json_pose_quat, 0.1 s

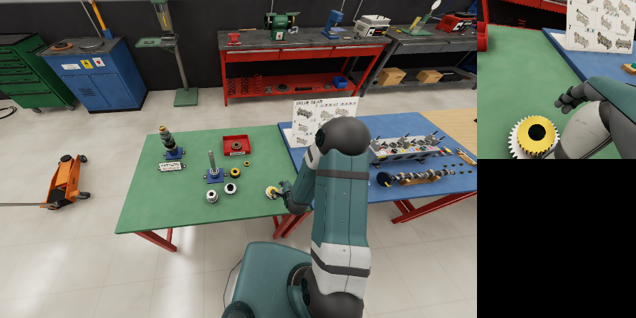R 457 121 53, 13 42 -90, 95 -31 0, 88, tips 15 -5 125, 21 98 126, 4 98 126. Base. Camera 12 196 841, 59 19 -79, 30 -95 0
{"arm": {"position": [0.457, 0.121, 0.053], "rotation": [0.133, -0.788, -0.574, -0.181], "gripper": 0.088, "thumb": [0.015, -0.005, 0.125], "index": [0.021, 0.098, 0.126], "middle": [0.004, 0.098, 0.126]}, "base": [0.000, 0.000, 0.000]}

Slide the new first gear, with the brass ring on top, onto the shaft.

{"arm": {"position": [0.459, 0.132, 0.031], "rotation": [0.135, -0.781, -0.583, -0.179], "gripper": 0.079, "thumb": [0.015, 0.000, 0.125], "index": [0.021, 0.094, 0.126], "middle": [0.004, 0.095, 0.126]}}
